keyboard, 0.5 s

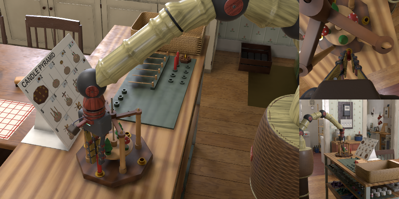R -147 802 832, 0 100 1, 79 0 -61, 11. Base. Camera 907, 1 57 82, 100 -2 0

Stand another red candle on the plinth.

> f5 x11
